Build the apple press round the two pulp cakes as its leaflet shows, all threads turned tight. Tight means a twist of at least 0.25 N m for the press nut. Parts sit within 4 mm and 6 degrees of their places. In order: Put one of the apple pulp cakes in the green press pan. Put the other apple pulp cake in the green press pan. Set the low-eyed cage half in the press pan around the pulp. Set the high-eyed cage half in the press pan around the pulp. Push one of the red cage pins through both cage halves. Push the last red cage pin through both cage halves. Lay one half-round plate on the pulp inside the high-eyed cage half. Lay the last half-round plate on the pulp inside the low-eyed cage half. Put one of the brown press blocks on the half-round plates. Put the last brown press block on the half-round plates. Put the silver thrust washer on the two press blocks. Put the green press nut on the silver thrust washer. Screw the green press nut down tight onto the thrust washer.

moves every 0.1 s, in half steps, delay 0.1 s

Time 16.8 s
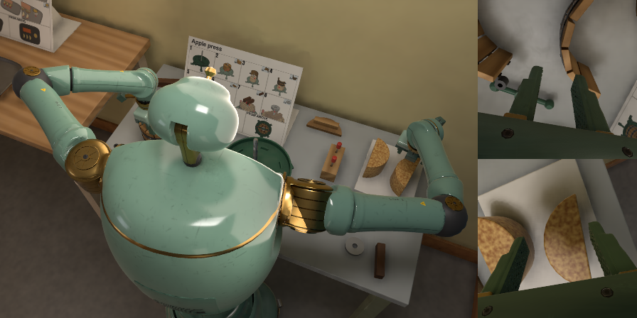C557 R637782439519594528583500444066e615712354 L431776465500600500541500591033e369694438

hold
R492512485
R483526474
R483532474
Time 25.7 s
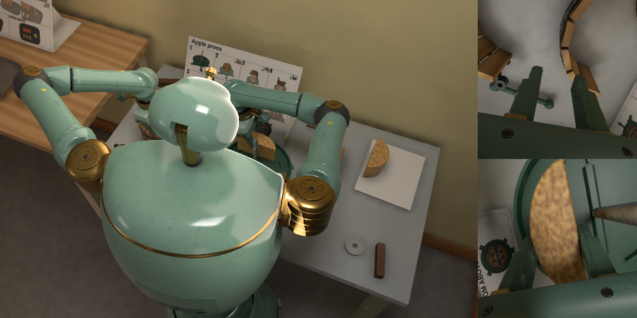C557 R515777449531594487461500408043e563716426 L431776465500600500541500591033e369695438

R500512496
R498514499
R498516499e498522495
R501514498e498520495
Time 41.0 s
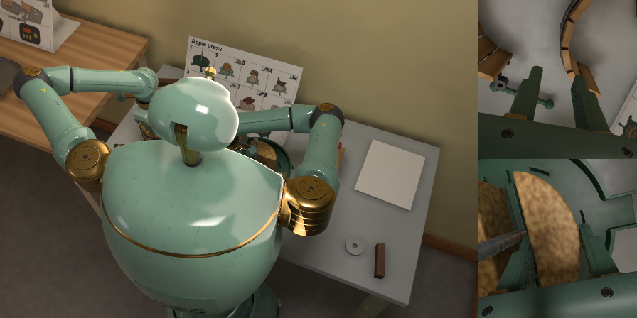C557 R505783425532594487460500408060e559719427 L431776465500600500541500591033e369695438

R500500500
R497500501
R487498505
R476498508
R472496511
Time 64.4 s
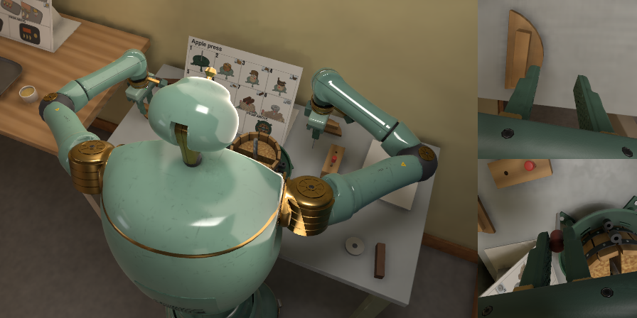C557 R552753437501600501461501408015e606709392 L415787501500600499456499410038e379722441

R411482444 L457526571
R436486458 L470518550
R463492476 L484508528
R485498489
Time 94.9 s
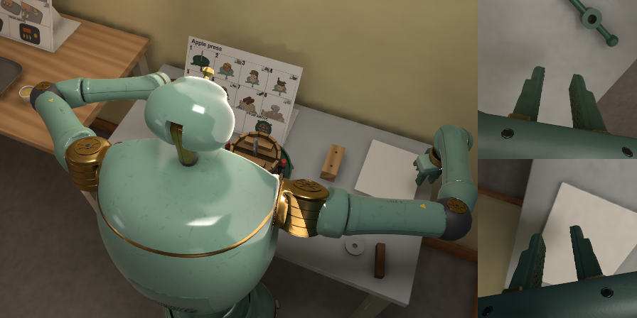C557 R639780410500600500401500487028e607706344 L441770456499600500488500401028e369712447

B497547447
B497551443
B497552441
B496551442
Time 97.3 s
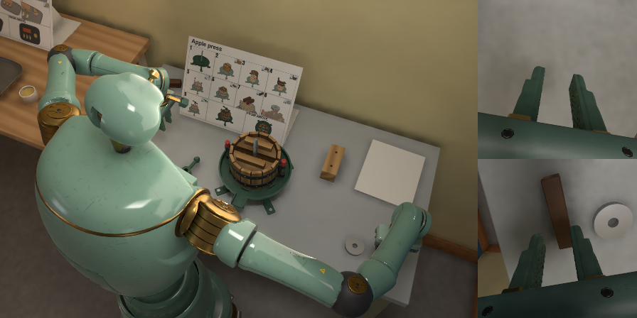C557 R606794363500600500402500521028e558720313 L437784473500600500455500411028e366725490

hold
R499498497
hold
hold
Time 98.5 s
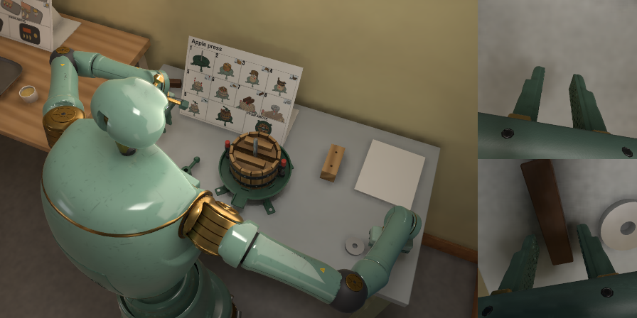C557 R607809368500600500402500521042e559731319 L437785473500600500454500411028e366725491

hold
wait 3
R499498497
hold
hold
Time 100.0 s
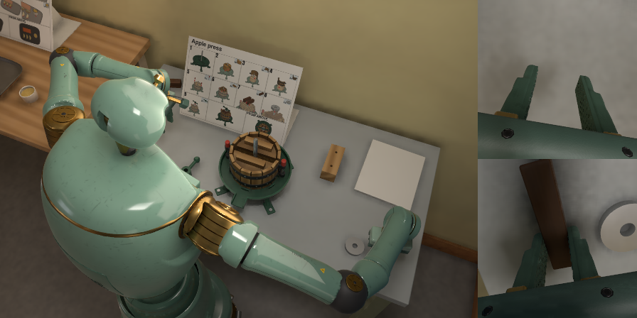C557 R606804368500600500402500521023e559729317 L436786477500600500456500410042e365725490

R447418541502502501500 L486514600500484500500
R428420559502504501500 L485514610500484500500
R419428568499506502500 L483514614501484498500
R416434569499506502500 L485514615503482499500
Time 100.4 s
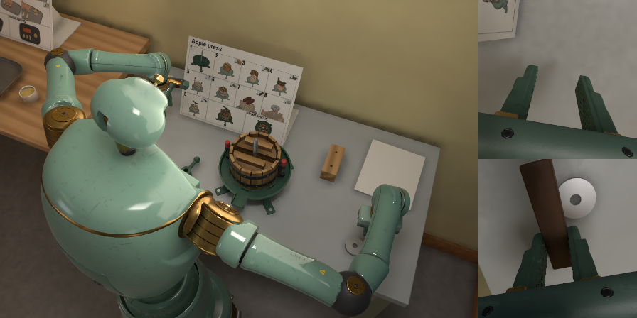C557 R592787380501600500403501524023e559723316 L434789501500600499468499405042e363726489

R413436571501506503500 L485514615502482501500
R410440572501506503500 L485514615502482501500
R409444574499506502500 L485514615503482499500
R408450576499506502500 L485514615503482499500
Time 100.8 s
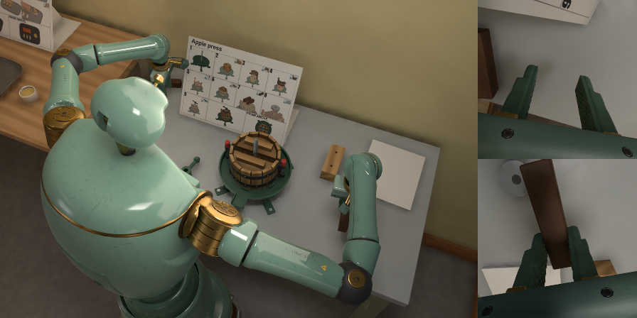C557 R573774396501600500404501529023e562727324 L431792526500600499481499402042e369728491

R406454577499504502500 L486514613503484499500
R405460579499504502500 L489512597503486499500
R405464579501506503500 L492508572502488501500
R403470578502506501500 L495504544
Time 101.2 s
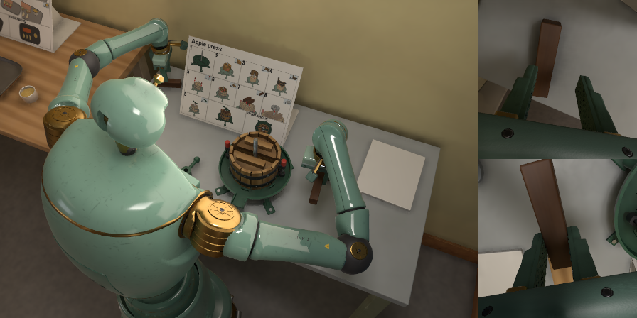C557 R553766413500600500406500533023e566728344 L429795547500600498492498400042e383730493

R403474578500506500500 L499500517503498499500
R402478580500506500500e489488612
R402480580502506501500e478488611 L500500500
R414482568502506501500e474486596
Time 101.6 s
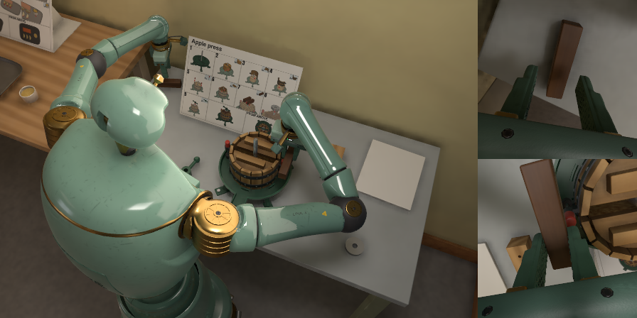C557 R532761431501600500407501537023e563725369 L429795550500600499493499400042e384730493

R434486550
R459492531501502503500
hold
R497498501
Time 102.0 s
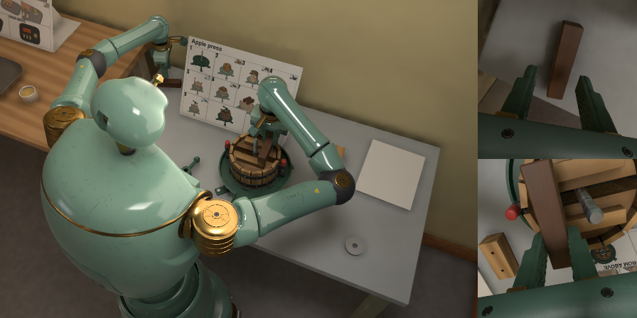C557 R523759439500600500408500539023e560722379 L429795550500600500493500400042e384730493

hold
hold
R485510504
R474520508
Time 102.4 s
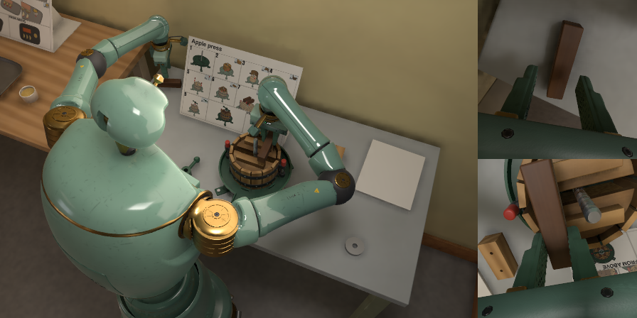C557 R522760439500600500408500539023e559723380 L429795550500600500493500400042e384730493

R481520507499500497500
R495516502
R500516500
R501516498
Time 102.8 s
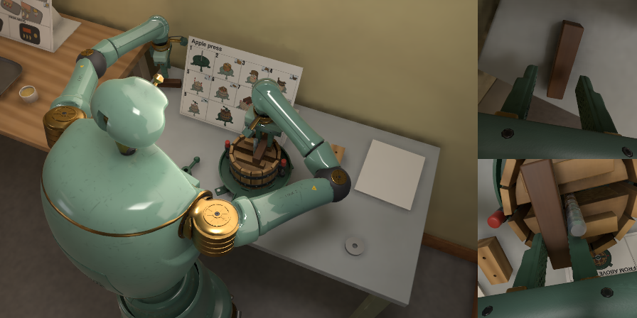C557 R519764440501600499408501539023e558726382 L429795550500600500493500400042e384730493

R498510499
R498502499
hold
hold
R500500500500500500510
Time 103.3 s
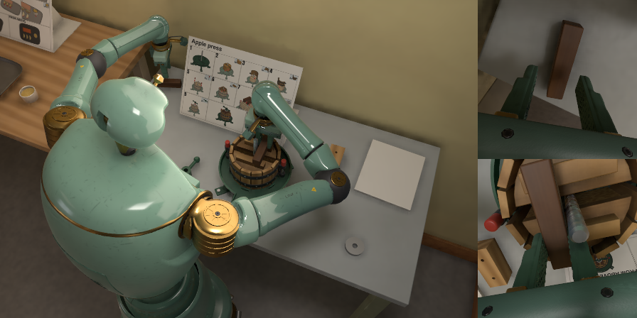C557 R519765440501600499408501539023e558726382 L429795550500600500493500400042e384730493

R500500500500500500508
hold
hold
R499482497 L506506496
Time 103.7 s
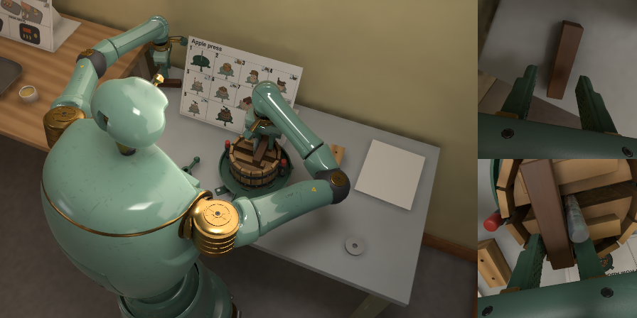C557 R519766440501600499408501539031e558727382 L429795550500600500493500400042e384730493

R499454497e503468504 L518520491
R504426495500498500500e505448503 L523534489
R511404490500490500500e506430496 L522544491
R530426474500472500500e516442470 L512546493
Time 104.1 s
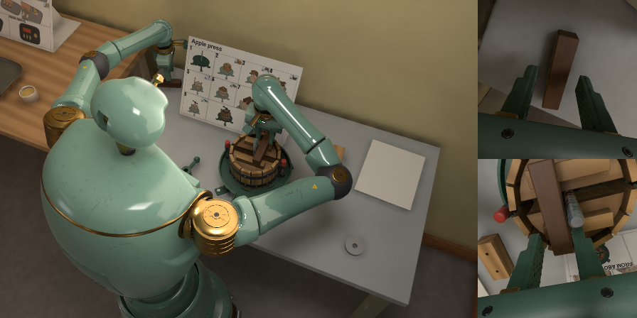C557 R520754439501600499407501537031e559716382 L433801548500600499493499400042e389734492

R556478452500448500500e529482434 L504536495
R577524437500432500500e533524412 L501522498502500501500
R583544433499426502500
R581554432498426499500e517552404
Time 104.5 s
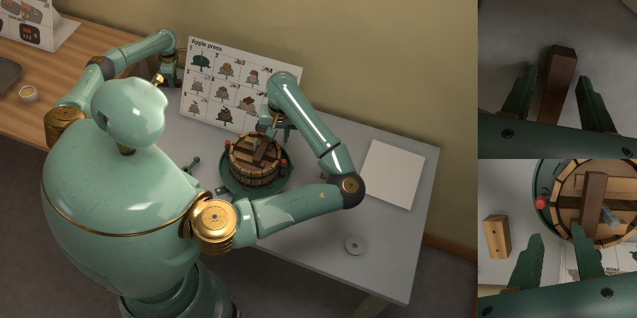C557 R533751429500600501400500497031e565719364 L434808547500600500493500400042e390736492

R580556434499426497500
R580558434498428499500
R579560436498428499500 L501500498
R569550444501438498500
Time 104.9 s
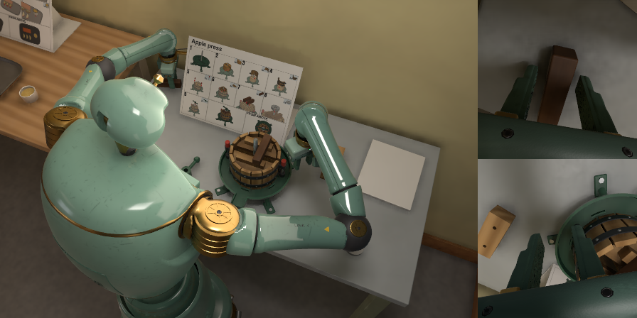C557 R550763414499600500417500445031e565730344 L434808548500600500493500400042e390736492

R552536456501454498500
R531522473499472497500
R512510488498488499500
hold
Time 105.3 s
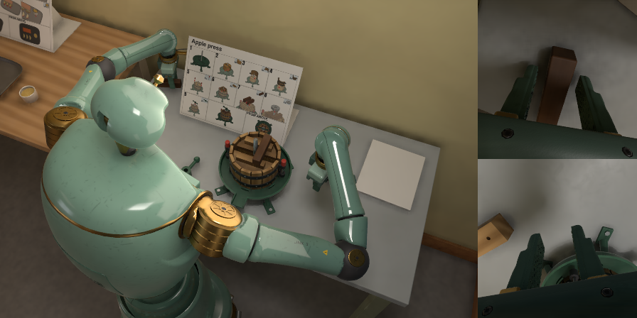C557 R560770406500600500437500422031e564733336 L434808547500600500493500400042e390736492

hold
hold
R500498500501500498540 L498498499500500500460
R500498500500500500540 L500498500500500500460
R498500499500500500540 L500500500500500500466
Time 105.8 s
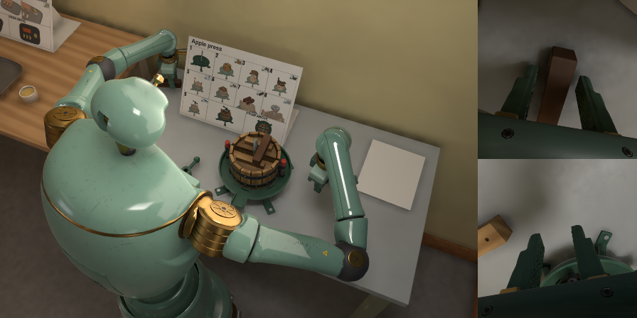C557 R560770406500600500438500422046e564733336 L434808547500600500493500400023e390736492

R498500499500500500517
hold
R500498500
R509508491500494500500e495510491 L500482500
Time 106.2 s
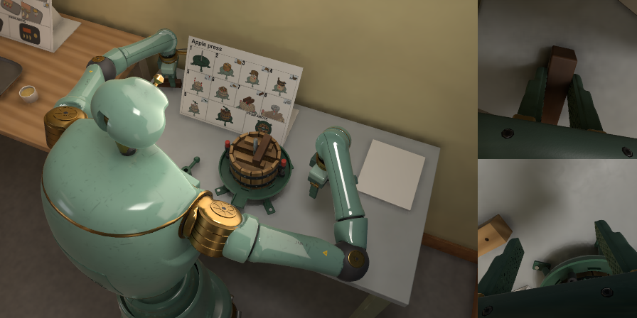C557 R560770406500600500438500422078e564733336 L434808548500600500493500400023e391736492

R525522474500480500500e490516471 L500450500
R544540454500466500500e486516451 L500416500
R559552437501456498500e482512436 L501390498
R566560432501450498500 L501378498
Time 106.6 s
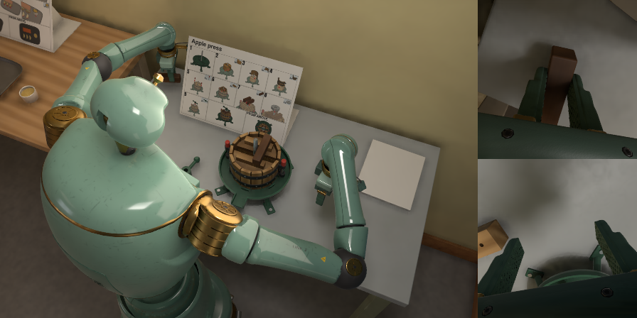C557 R567777399499600500453500412078e561736326 L434795548500600501493501400023e386729493

R569560431501448498500 L500374500498500499500e489438508
R569560431501448498500 L503376493498498499500e493436505
R569558431499448497500 L508378479500494500500
R558550439499454497500 L516390457499488502500
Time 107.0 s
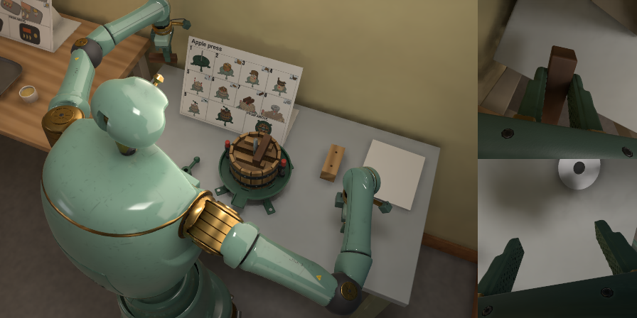C557 R582790384499600500491500400078e556736315 L434768546501600501494501400023e382716495

R544538454500466500500e488510483 L526408431497480501500
R526522473500480500500e491514491 L536436411498474499500
R510508489499492497500 L541466395498468499500
L544490386497466501500
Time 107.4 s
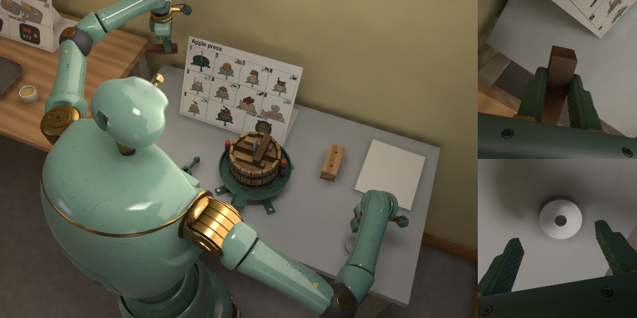C557 R590798375499600500513500401078e554738313 L440751530501600501510501401023e377707494

L544502384497466501500
L549506384498466499500
L554508386498466499500
L562510390498464499500
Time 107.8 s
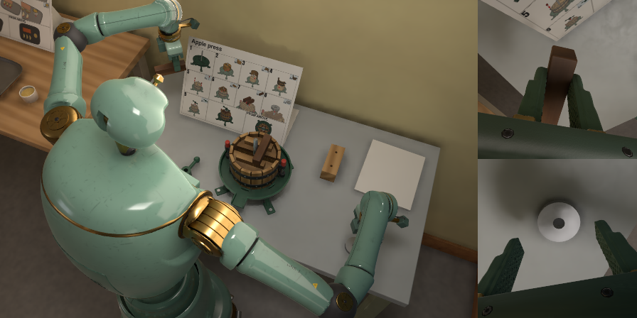C557 R590798375500600500513500401078e554738313 L450751505500600501536501407023e379703494

L567510392498464499500
L573510398498466499500
L581510404498466499500
L588508409498464499500
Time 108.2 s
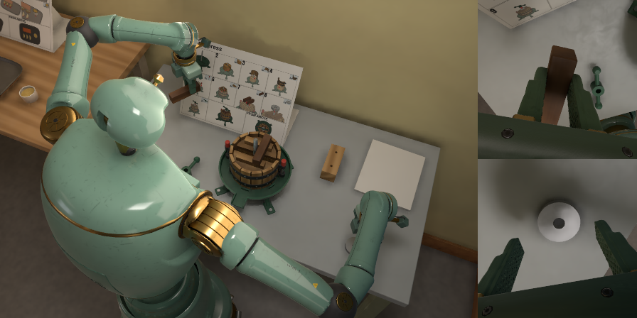C557 R590798375500600500513500401078e554738313 L464754482500600501559501419023e396697493

L594508414498464499500
L597508418499466497500
L599510419499466497500
L600510421501466498500
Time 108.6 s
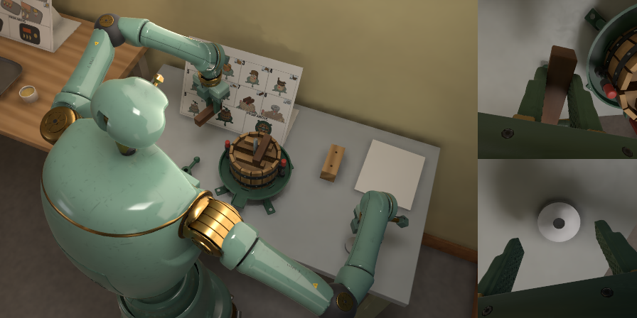C557 R590798375500600500513500401078e554738313 L484756464499600500578501437023e419693486

L599508423501466498500
L586506432499470497500
L564506449499478497500
L540504468499486497500
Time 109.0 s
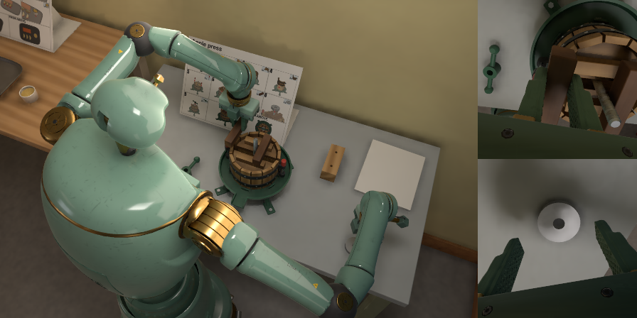C557 R590798375500600500513500401078e554738313 L503758449499600500590501457023e438692474

L516502485
hold
hold
L511508492501500498500
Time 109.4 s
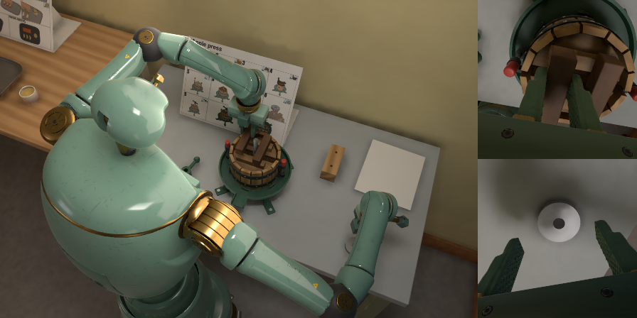C557 R590798375500600500513500401078e554738313 L507759446500600500592500461023e440692472

L520516485
L515518487
L504516495
L498516499
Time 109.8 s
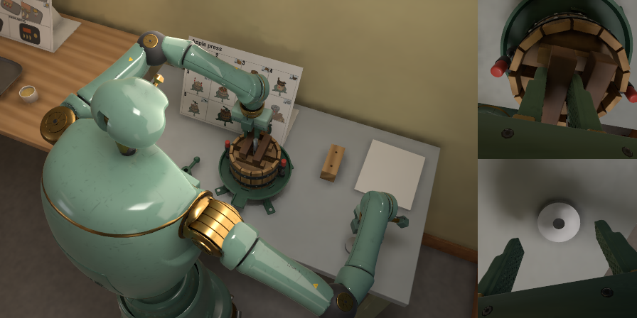C557 R590798375500600500513500401078e554738313 L510762444500600500592500461023e443695470

L498516499
L500510500
hold
hold
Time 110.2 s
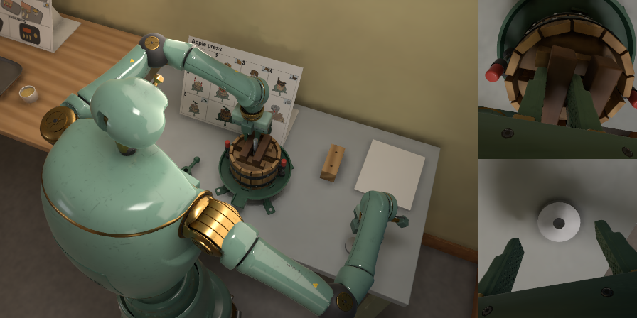C557 R590798375500600500513500401078e554738313 L510764444501600500592499461023e443696471

hold
hold
L498502499502498501510
L498502499502498501508
hold
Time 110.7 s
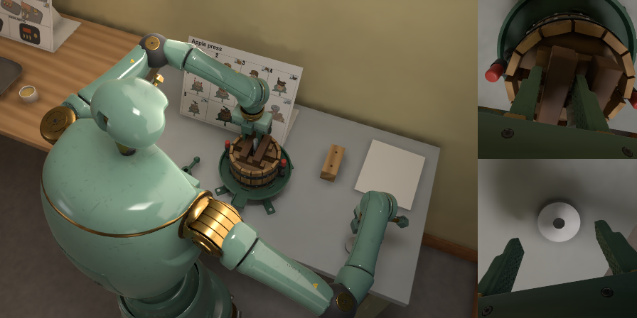C557 R590798375500600500513500401078e554738313 L510765444500600500592500462031e444696470

hold
R498502499 L500494500
R496520498 L500468500
R494538499 L498438499
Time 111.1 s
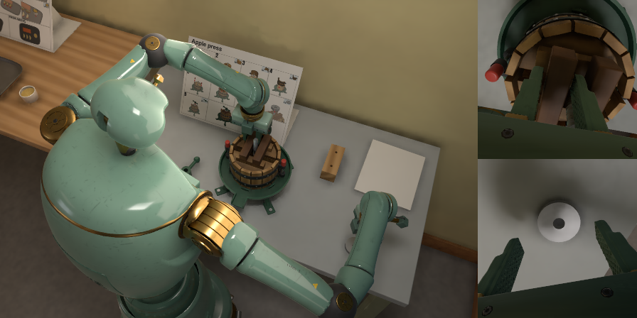C557 R590800375500600500513500401078e554739313 L510762444500600500592500462031e443694470

R492548498 L490410502
R495550497 L476402504
R496544498 L439438513
R496530500 L402482520e419482554
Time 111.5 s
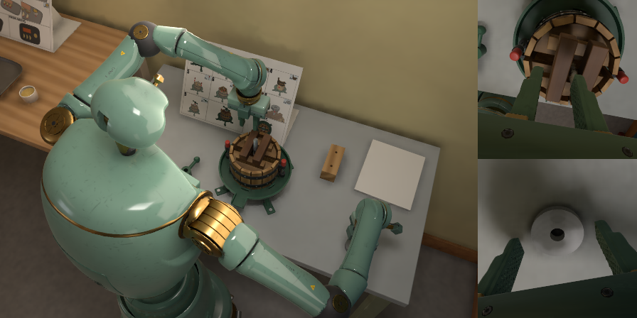C557 R589810375500600500513500401078e552745314 L503745445501600501592500462031e436683472

R497514501 L386512525e406498562
L385528527
L388534531
L390538536
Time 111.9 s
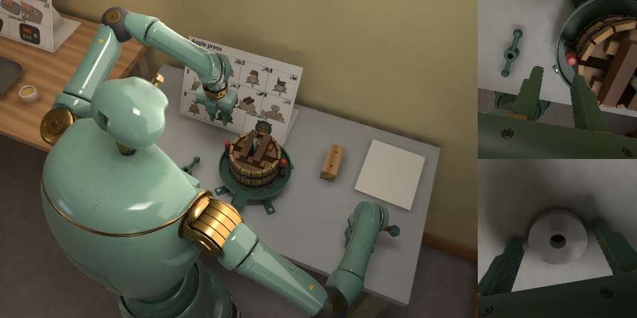C557 R589812375500600500513500401078e551746314 L479750452501600501592499462031e415684484

L393540547
L400540556
L406540566
L412540573
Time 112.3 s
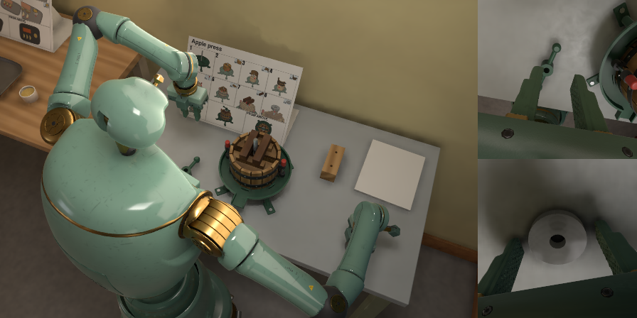C557 R589812375500600500513500401078e551746314 L458758464501600500592499462031e391691491

L419538581
L423538587
L426538589
L431536584
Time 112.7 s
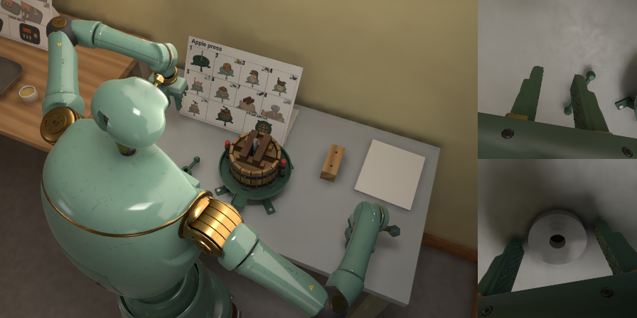C557 R589812375500600500513500401078e551746314 L442766483501600500592499462031e370700491

L445528569
L462520548501500503500
L479512525
hold
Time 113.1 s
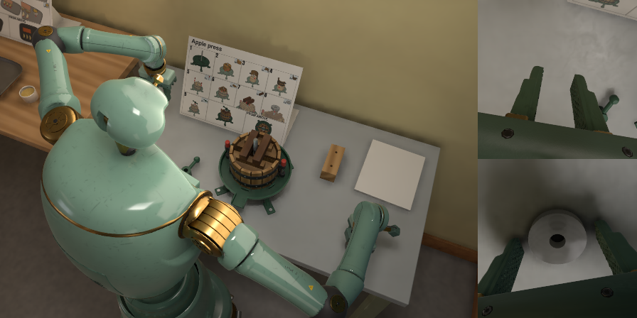C557 R589812375500600500513500401078e551746314 L434771494500600500592500462031e362705490

L498500499500500500500
hold
R500500500500500500460 L500498500
R500500500500500500460
R498498499500500500460
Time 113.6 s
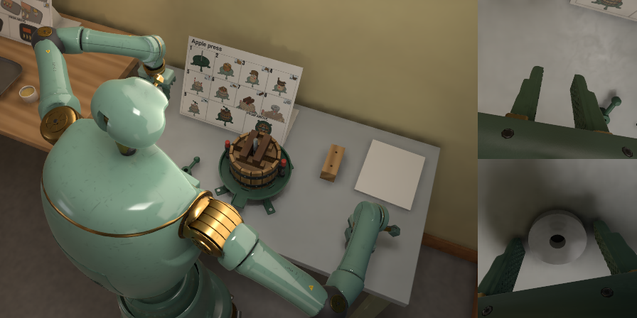C557 R589812375500600500513500401056e551747314 L434770494500600500592500462031e362705489

R498498499500500500490
R500494500500500500490
R495468502500500500490
R487438509
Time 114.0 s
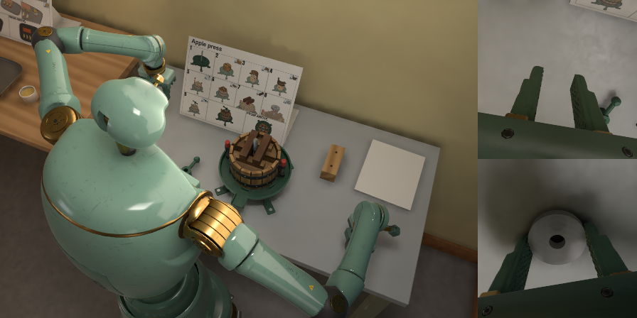C557 R588810375500600500513500401056e552745313 L434770494500600500592500462031e362705489

R468414520
R451402532
R441402540
R435408544501500503500
